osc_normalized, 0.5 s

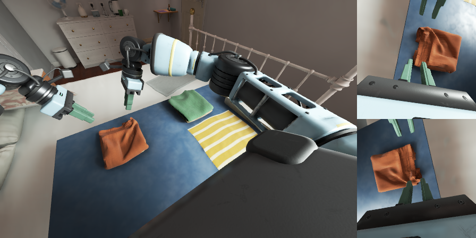R 628 -54 899, -7 43 -90, 100 -3 -9, 22. L 633 86 901, -9 -42 -90, -100 2 9, 22. Base. Head -31 49. Camera 205 -41 1230, 56 -34 -75, -52 -85 0

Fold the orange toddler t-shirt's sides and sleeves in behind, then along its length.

[0.000, 0.000, 0.000, 0.000, 0.000, 0.000, 0.60, 0.000, 0.000, 0.000, 0.000, 0.000, 0.000, 0.60, 0.000, -0.061, -0.042, 0.000, 0.000]
